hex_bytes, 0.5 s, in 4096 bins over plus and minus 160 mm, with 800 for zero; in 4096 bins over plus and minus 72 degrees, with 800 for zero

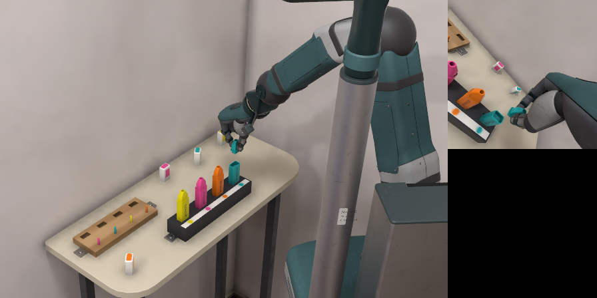R 61 944 1420, 12 98 12, -75 1 67, 0, tips 15 37 125, 16 59 126, 6 45 62. Base. Camera 1083, 2 56 83, 100 -3 0

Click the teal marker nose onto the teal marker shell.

83D7E17D67FE8077F3FEE800800800800800800800800800800800800
